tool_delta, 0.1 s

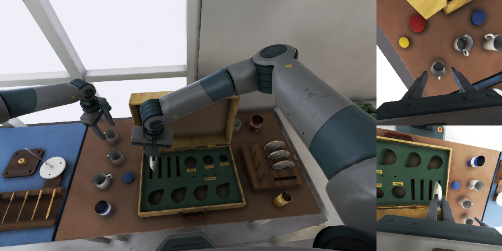R -145 640 329, -19 98 -1, -98 -19 -2, 10. L -390 711 505, 1 100 0, -22 0 -97, 76. Base. Head -5 53. Camera 801, 0 80 60, 100 0 0

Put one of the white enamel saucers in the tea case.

R497520540499501493490 L500500500500500500500 B500500500
